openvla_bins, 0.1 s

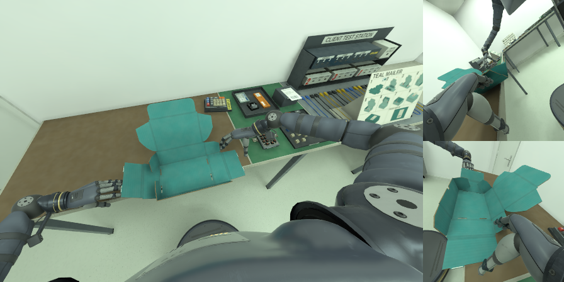R 105 46 664, -22 79 57, -95 -30 4, 96, tips 15 -12 123, 21 106 124, 4 107 125, -13 107 122, -28 104 103. L -375 228 558, 51 35 79, -79 55 28, 96, tips 15 12 123, 21 -106 124, 4 -106 125, -13 -107 122, -28 -104 102. Base. Head -15 54. Camera 1425, 0 -59 -81

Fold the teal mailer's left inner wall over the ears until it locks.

125 120 136 111 127 143 254 128 128 128 128 128 128 128 128 128 128 128 128 128 128 128 128 128 128 128 128 128 255 128 128 128 128 128 128 128 128 128 128 128 128 128 128 128 128 128 128 128 128
